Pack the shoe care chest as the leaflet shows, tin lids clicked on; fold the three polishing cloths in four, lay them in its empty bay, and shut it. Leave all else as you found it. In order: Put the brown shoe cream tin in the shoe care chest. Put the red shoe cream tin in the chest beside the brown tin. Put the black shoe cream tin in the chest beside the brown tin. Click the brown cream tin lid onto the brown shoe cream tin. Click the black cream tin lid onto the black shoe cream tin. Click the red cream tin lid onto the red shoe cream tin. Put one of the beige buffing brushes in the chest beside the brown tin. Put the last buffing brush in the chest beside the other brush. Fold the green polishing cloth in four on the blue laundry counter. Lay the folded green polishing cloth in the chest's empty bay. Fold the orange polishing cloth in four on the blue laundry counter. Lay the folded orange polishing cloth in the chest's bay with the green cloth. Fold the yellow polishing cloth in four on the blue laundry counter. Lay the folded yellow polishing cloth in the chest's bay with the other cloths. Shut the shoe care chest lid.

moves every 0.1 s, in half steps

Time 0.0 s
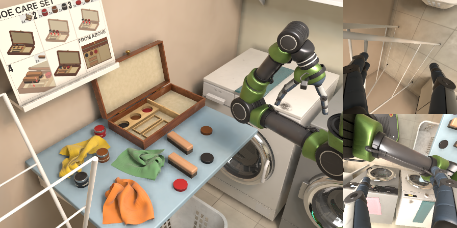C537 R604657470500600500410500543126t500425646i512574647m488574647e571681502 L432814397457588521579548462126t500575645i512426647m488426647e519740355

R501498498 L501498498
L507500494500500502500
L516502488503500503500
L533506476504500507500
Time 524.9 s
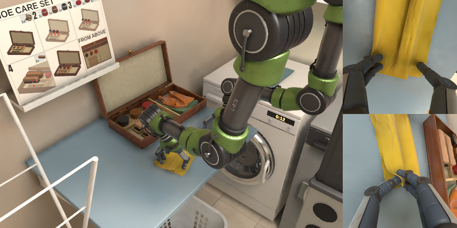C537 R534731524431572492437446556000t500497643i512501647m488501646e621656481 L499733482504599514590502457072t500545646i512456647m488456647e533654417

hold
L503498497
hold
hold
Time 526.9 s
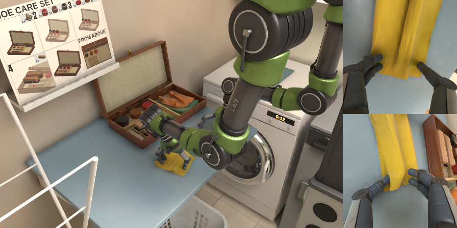C537 R534730524431572491437446556035t500473646i512525647m488526646e621656481 L500733482504599514590502457073t500546646i512456647m488455647e533654416

R503494497
R504494499
R504494499t500501500
R505496497
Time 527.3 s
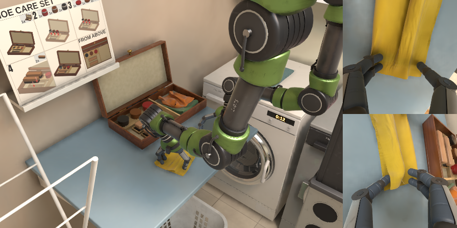C537 R535729524431572491437446556035t500473646i512525647m488526646e622656480 L500733482504599514590502457073t500546646i512456647m488455647e533654416

R511496493
R514496490
R520498489
R521498487
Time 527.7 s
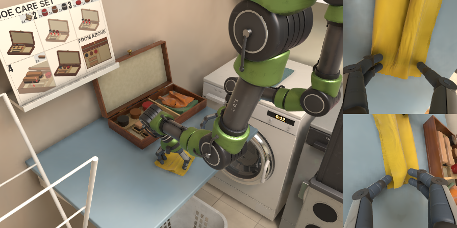C537 R537729523431572491437446556034t500474646i512525647m488526646e623656479 L500733482504599514590502457073t500546646i512456647m488455647e533654416

R522494489
R520490489
R517482492
R513474493
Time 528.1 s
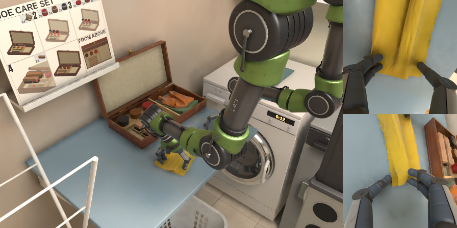C537 R540727521431572491437446556034t500474646i512525647m488526646e626656476 L500733482504599514590502457073t500546646i512456647m488455647e533654416

R511466493
R511464493
R509470496
R505478497
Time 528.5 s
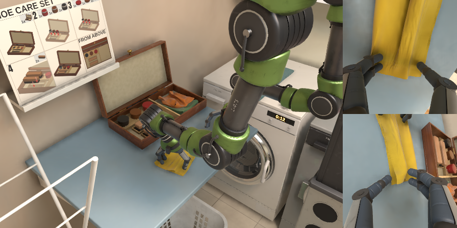C537 R542722521431572492437446556034t500474646i512525647m488526646e628655474 L500733482504599514590502457073t500546646i512456647m488455647e533654416

R504488499
hold
hold
R501498498
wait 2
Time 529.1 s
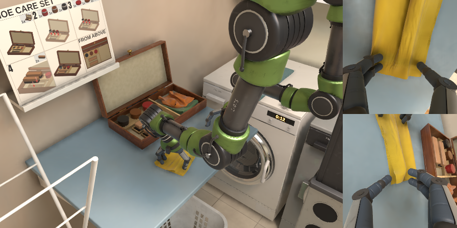C537 R542720521431572491437446556034t500474646i512525647m488526646e628655474 L500733482504599514590502457073t500546646i512456647m488455647e533654416

R496500499501502494500t500497500i500503500m500503500
R491500498499506488500
R482502500499512480500
R475502500497516472500
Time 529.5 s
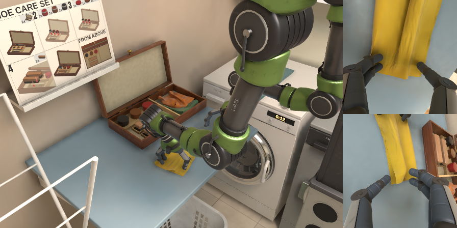C537 R541721521435576493436450558039t500471646i512528647m488528646e627656475 L500733482504599514590502457073t500546646i512456647m488455647e533654416

R471502499496520466500
R469502499495522462500
R467504500493524461500
R465506500493524461500
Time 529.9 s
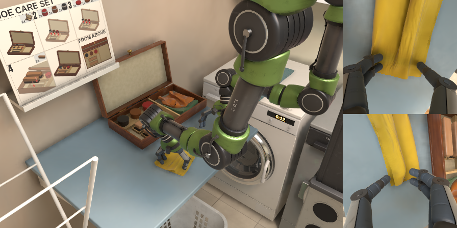C537 R536722521451587498434465567040t500471646i512528647m488528646e620656482 L500733482504599514590502457073t500546646i512456647m488455647e533654416

R465506500495522460500
R467506500495522462500
R471506499496520466500
R477510499495518470500
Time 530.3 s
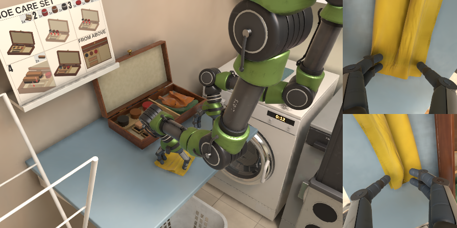C537 R530723521472596500438481576040t500471646i512528647m488528646e609656490 L500733482504599513590502457073t500546646i512456647m488455647e533654416

R482516500496516474500
R484520502496514476500
R488520501498510482500
R492520500499508486500
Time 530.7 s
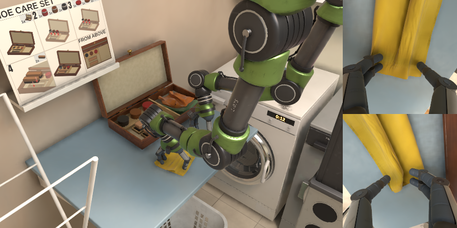C537 R528727521486599500442492581040t500471646i512528647m488528646e600654494 L500733482504599514590502457073t500546646i512456647m488455647e533654416

R498518499
R500516498
R501516498
R502514500
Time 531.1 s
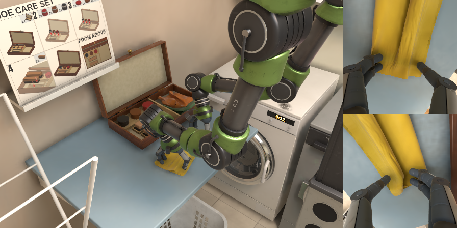C537 R527730521490599500444494583040t500471646i512528647m488528646e597653495 L500733482504599514590502457073t500546646i512456647m488455647e533654416

R500512500
R502510500
hold
hold
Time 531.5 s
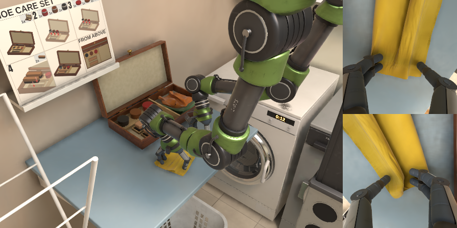C537 R527732521489599500444494582040t500471646i512528647m488528646e597653495 L500733482504599514590502457073t500546646i512456647m488455647e533654416

hold
hold
R500502500498500499500 L502500500500498502500
R500504500 L502500500501498504500
R500504500498502499500
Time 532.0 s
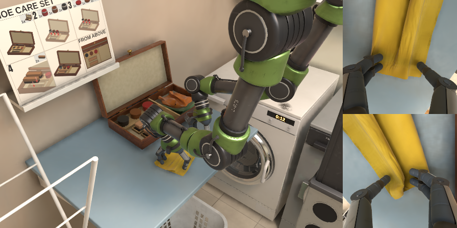C537 R527732521490600499444495583040t500471646i512528647m488528646e596653496 L500733482503599514591503458073t500546646i512456647m488455647e534654416

L501498498501500504500
hold
R501500498500500500500
L502500500t500499500
hold
Rt500491499i500508500m500508500 L500500500t500506500i500493500m500494500
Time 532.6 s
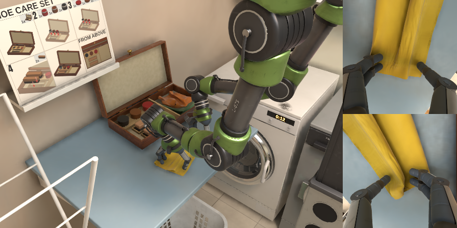C537 R527732521490600499444496583040t500471646i512528647m488528646e595652496 L500733482502599514591504458073t500546645i512456647m488455647e534654415

R500502500t500481499i500515500m500515500 L498500500502500500500t500508500
R499502502t500479499 L496500501t500508500
R497502505t500482499 L496500501t500506500
R497500505t500488499 L496500501
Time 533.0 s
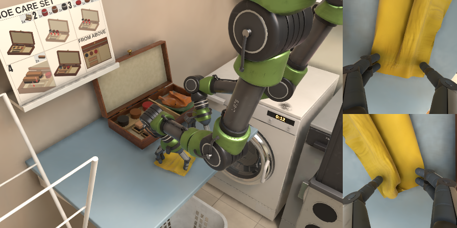C537 R527733522490600499444496583072t500452645i512542647m488542646e595652497 L499733482503599515591504458086t500553646i512450647m488450647e534654416

R497500505500500500500t500494499 L496500501
R497500505t500499500i500499500m500499500 Lt500501500i500501500m500501500
R497500505t500512501i500493499m500493500 Lt500492500i500506500m500506500
R497498505498500500500t500523500i500486499m500486499 Lt500484500i500511500m500511500
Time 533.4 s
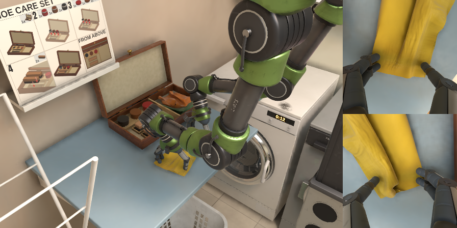C537 R526733523491600498444496583076t500448644i512541647m488541646e594652497 L499733482503599515591504458086t500554645i512451647m488451647e533654416

R497498505t500530497i500482497m500481497 Lt500478499i500515499m500515499
R497500505t500521498i500486498m500485498 Lt500485499
R495500505i500490499m500489499 Lt500490499i500510499m500510499
Rt500503501i500494501 Lt500494500i500508500m500508500
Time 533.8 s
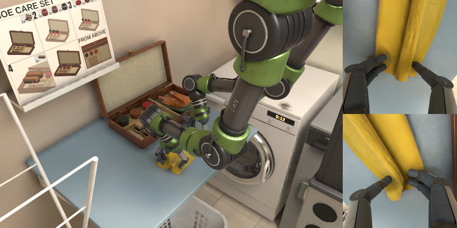C537 R525733524491600497444497583031t500475643i512524644m488523644e592651498 L498733482502599515591504458052t500534645i512465646m488465646e533654416

Rt500500501m500497501 Lt500497500
Rt500499501 Lt500498500
Rt500499501m500499501 Lt500499500i500502500m500503500
hold
R502500500500500498500t500499501m500500501
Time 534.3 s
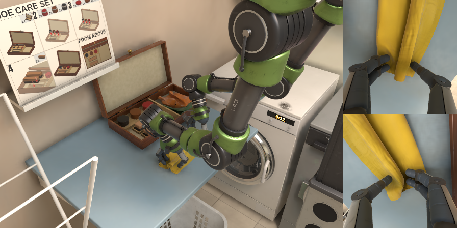C537 R525733524490600498444497583028t500475644i512520646m488520646e592651499 L498733482502599515591504458043t500531645i512471646m488471646e533654416

Ri500500501
hold
R501498498
Lt500501501
hold
R502496500i500501500m500501500 L502496500m500499501
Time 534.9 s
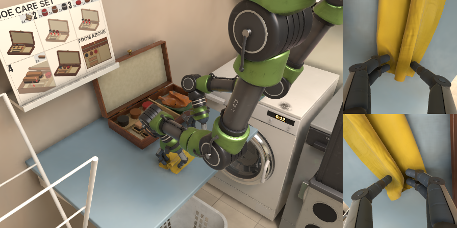C537 R525733524491600497444497583029t500474645i512521646m488521646e592651499 L498733482502599515591504458043t500531645i512471646m488472646e533654416

R502494500i500502500m500502500 L502494500i500499501
R502488500i500503500m500503500 L502488500i500498501m500498501
R500482498 L501484498m500499500
R500476500500504502500i500502500 L501478498500496502500
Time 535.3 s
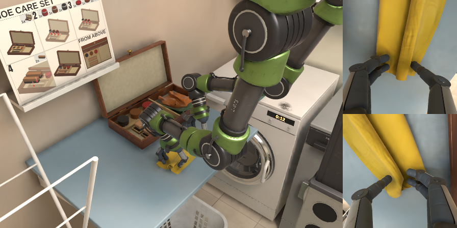C537 R525731524491600497444497583031t500474645i512523647m488523646e592651499 L498731482502599515591504458045t500532646i512470647m488470647e534654416

R500470502502512501500 L503476495500492502500
R499464506503524503500 L506474492501482504500
R498460509505534503500t500501501 L509472487503474503500
R496456509503540503500 L511472487503466505500
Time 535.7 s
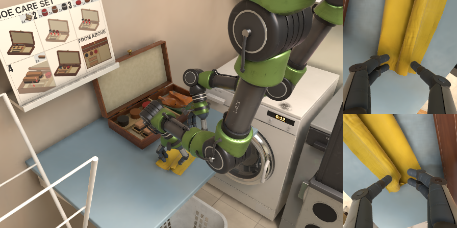C537 R524727525490600499451496587032t500474645i512524647m488524646e595652497 L499728482500599515593506463045t500532646i512470647m488470647e536655413

R496456509505544503500 L511472485503464505500
R496456509503544505500 L511472485503462505500
R496460511505540505500 L509472486503462505500
R496466509503532503500 L511470485503460505500
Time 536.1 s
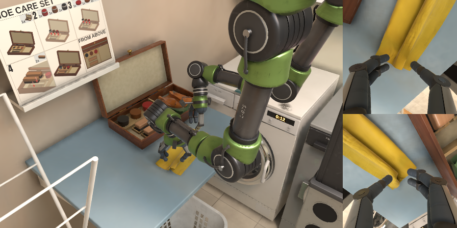C537 R523719527488599505477492597031t500475646i512524647m488524646e599653496 L500723479493598516599509486045t500532646i512470647m488470647e541656406

R497476507502524501500 L509472487503462505500
R499484502500514502500 L510476489503470503500
L506484490503478503500
L505490495502488501500
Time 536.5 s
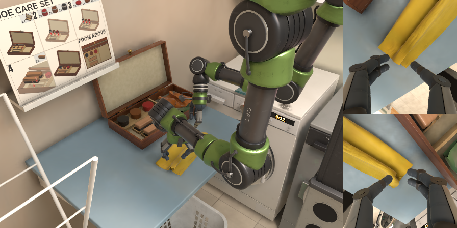C537 R523716528488599507488491599031t500475646i512524647m488524646e600654495 L501719478487598516599512505045t500532646i512470647m488470647e546656401

hold
hold
hold
R505500497501504504500 L499498502500496500500
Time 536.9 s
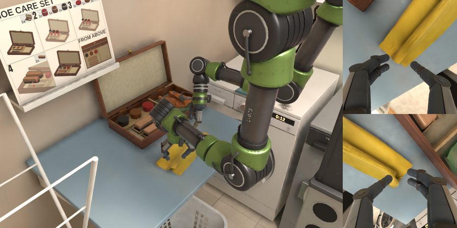C537 R523716528488599507488491599031t500475646i512524647m488524646e600654495 L502718477487598516599512508045t500532646i512470647m488470647e546656400

R509500494502508510500 L495496505500490498500
R515502486504512518500 L491494513500482498500
R520502481506516525500 L486492518499474496500
R525502477505520532500 L483490523499470496500
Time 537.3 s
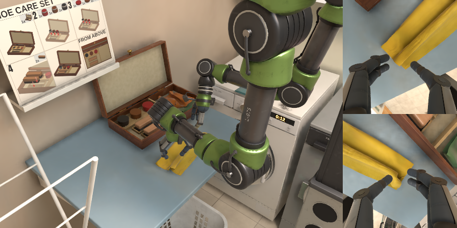C537 R525716526478597511496488599031t500475646i512524647m488524646e607655491 L500717480487598514598511519045t500532646i512470647m488470647e545656401

R527502477506522535500 L481490523501466494500
R527502475507524537500 L481490525501464494500
R527504475507524537500 L479490525501464496500
R526504473507526537500 L479490525499464496500
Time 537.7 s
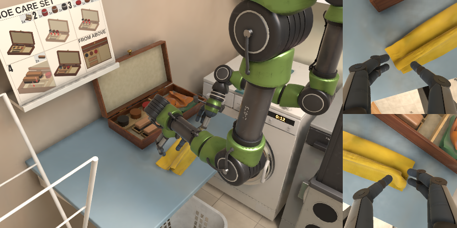C537 R528716523463591517510486598031t500475646i512524647m488524646e621656481 L497716483487598512593508536045t500532646i512470647m488470647e543656404

R526504473507526537500 L482490527499464496500
R525504474507526537500 L486492528501466494500
R522504472507524537500 L493496530501468496500
R511506467506522535500 L502502533501472496500
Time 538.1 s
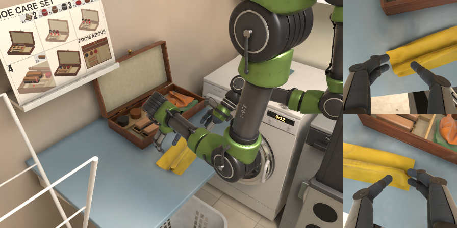C537 R532717518446579528530487595031t500475646i512524647m488524646e635654472 L494715489488599509583505555045t500532646i512470647m488470647e541656407

R499510459508520533500 L509506537499474496500
R483514453507518529500 L516510539499478496500
R471518447506518525500 L520510540501478498500
R465518447504516524500 L520512540501478498500
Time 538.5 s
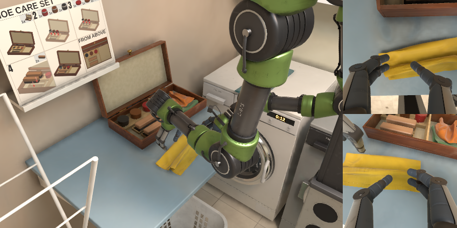C537 R528719511437569537542489590031t500475646i512524647m488524646e644652470 L496717495489599507575504566045t500532646i512470647m488470647e539656410

R462518445504514524500 L522512540501478498500
R463518447504514524500 L519512539501478496500
R463518449503512522500 L521512538501478496500
R471514457502510518500 L521512538501478496500
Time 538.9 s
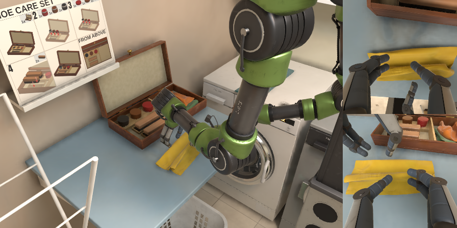C537 R522722503432559543550494586031t500475646i512524647m488524646e646652477 L499719502491599505566502575045t500532646i512470647m488470647e538655412

R480508468503508512500 L522510540500478498500
R490504482 L521512538500480498500
R496500491501502504500 L519510537500480498500
L515508529501484498500
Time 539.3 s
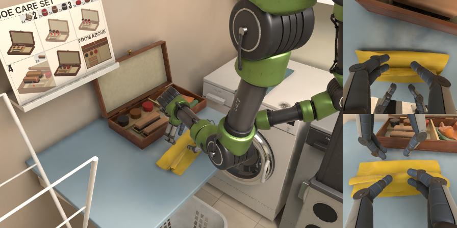C537 R520723500431556546553495585031t500475646i512524647m488524646e644653481 L503721509492600504556502583045t500532646i512470647m488470647e538655416

L511504520501488498500
hold
L503500503
hold
hold
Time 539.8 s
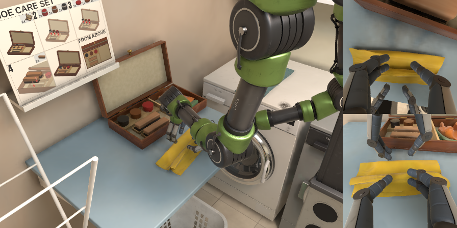C537 R520723500431556546553495585031t500475646i512524647m488524646e645653480 L504722511492600504553501585045t500532646i512470647m488470647e537654417

hold
Rt500499500m500501500
Rt500488502i500512502m500512502
Rt500461501i500537502m500539502
Rt500439491i500563491m500556494
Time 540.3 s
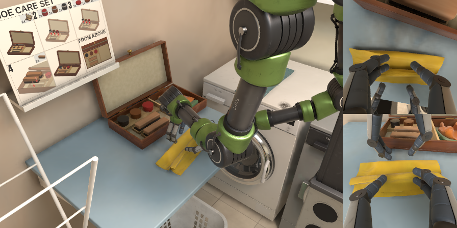C537 R520723500431556546552495585075t500453649i512545650m488545650e645653480 L504722511492600504553501585045t500532646i512470647m488470647e537654417

Rt500436480i500563482m500562484 L501500498
Rt500456480i500544481m500546480
Rt500477485i500524485m500527484
hold
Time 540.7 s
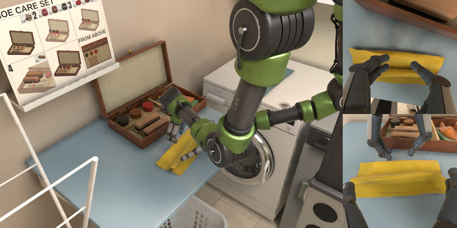C537 R520723500431556546552495585126t500399628i512600631m488599631e645653480 L504722511492600504553501585045t500532646i512470647m488470647e537654417

hold
Lm500499500
Lt500511502i500489502m500489502
Lt500535500i500465500m500465500
Lt500556491i500442490m500442490
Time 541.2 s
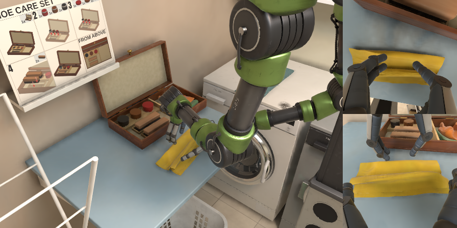C537 R520723500431556546552495585126t500398627i512602629m488602629e645653480 L504722511492600504553501585067t500543648i512458649m488459649e537654417

Lt500558481i500442482m500442482
Lt500541480i500460481m500460482
Li500479486m500479486
Lm500491493
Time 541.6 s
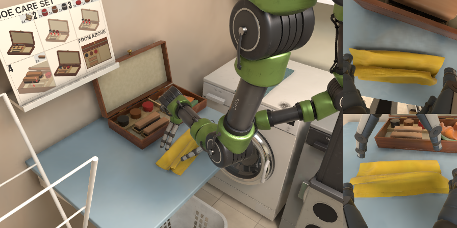C537 R520723500431556546552495585126t500398627i512602629m488602629e645653480 L504722511492600504553501585126t500601629i512402632m488402632e537654417

hold
R501500498 Lt500501499
R500504498 L501502498
R498508500 L501506498
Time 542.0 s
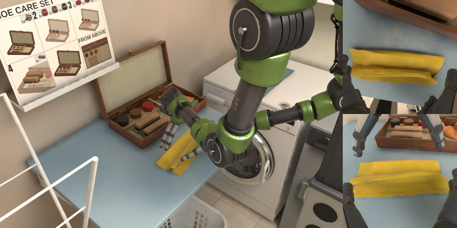C537 R520723500431556546553495585126t500398627i512602629m488602629e645653481 L504722511492600504553501585126t500603627i512399629m488399629e537654417

R498510500 L503510495500500498500
R498512500 L503512495498500499500
R498512500 L503512495497500497500
R496512501 L503512497
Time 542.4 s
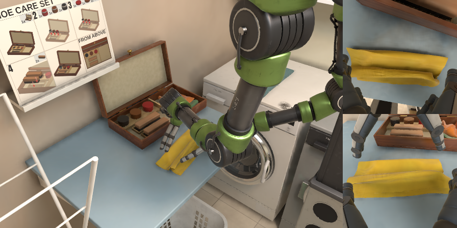C537 R519726500431556546552495585126t500398627i512602629m488602629e643653481 L504724510494600503553501585126t500603627i512399629m488399629e537654418

R499514502 L503514497
R498514500 L503514497500500498500
R498514500 L503514495500500498500
R498512500 L503512495498500499500
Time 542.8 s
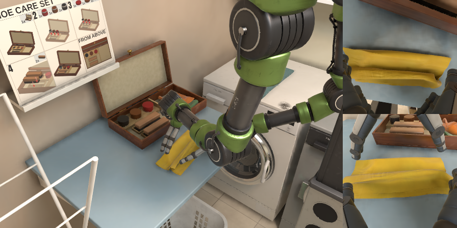C537 R519728500431556546552495585126t500398627i512602629m488602629e641654481 L504727510495600502553501585126t500603627i512399629m488399629e537654418

R498512500 L503514495498500499500
R498512500 L503512497498500499500
R498512500 L503514497499500496500
R498510500 L503514495
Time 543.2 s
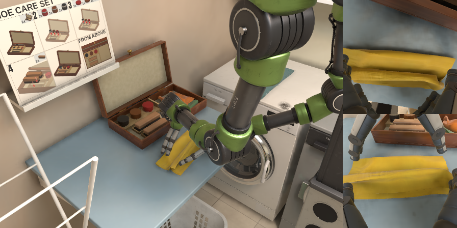C537 R518730501431556546553495585126t500398627i512602629m488602629e640654481 L505729510496600501553501585126t500603627i512399629m488399629e536654419

R498510500 L503514495
R498510500 L503512495498500499500
R498512500 L503514497
R498510500 L503514497
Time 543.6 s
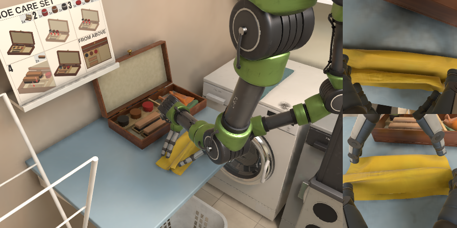C537 R518732501431556546553495585126t500398627i512602629m488602629e638654481 L505732509497600500553502585126t500603627i512399629m488399629e536654420

R500510500 L503514497
R500510500 L503512497
R500508500 L503512497
R500506500 L503512497
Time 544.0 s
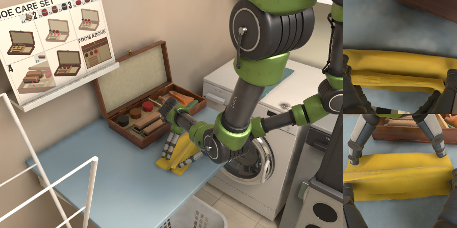C537 R518734502431556546553495585126t500398627i512602629m488602629e637655481 L506734509497600500553502585126t500603627i512399629m488399629e536654420

R500504500 L503512495
L503512495
L501508498
hold
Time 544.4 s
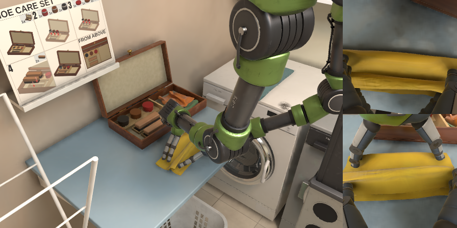C537 R517734502431556546552495585126t500398627i512602629m488602629e636655481 L506736509497600500553502585126t500603627i512399629m488399629e536654421

hold
L501500498
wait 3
R500500498
R500502498
R500506498
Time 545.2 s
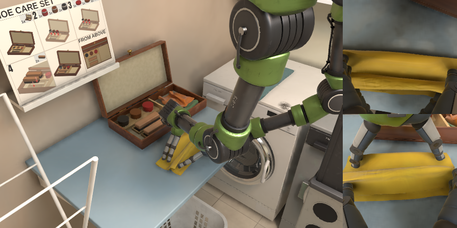C537 R517735502431556546553495585126t500398627i512602629m488602629e636655481 L506736509497600500553502585126t500603627i512399629m488399629e536654421

R501506498
R501508498
R501508498
R502508500
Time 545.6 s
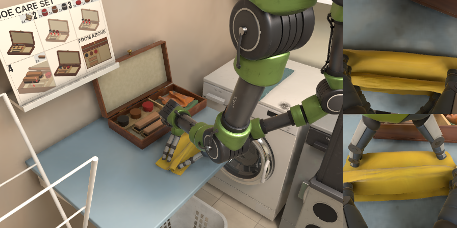C537 R517735502431556546552495585126t500398627i512602629m488602628e636655481 L506736509497600500553502585126t500603627i512399629m488399629e536653421

R504508499
hold
Rt500499499
R504504499
hold
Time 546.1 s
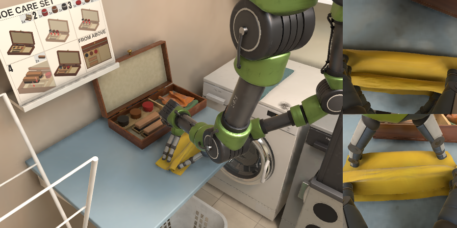C537 R517736502431556546552496585126t500397627i512602629m488602628e635655481 L506736509497600500553502585126t500603627i512399629m488399629e535653421

hold
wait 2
Rt500498499
L500502500
hold
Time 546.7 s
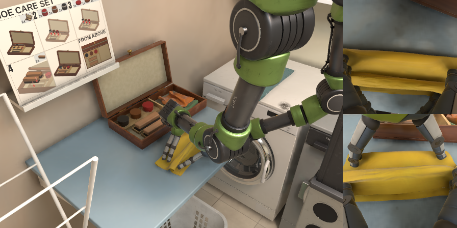C537 R517736502431556546553495585126t500395626i512602629m488602628e635655481 L506736509497600500553502585126t500603627i512399629m488399629e535653421

R504502499 L500504500
Rt500501501 L501502498
Rt500502501 L501504498
R503504497
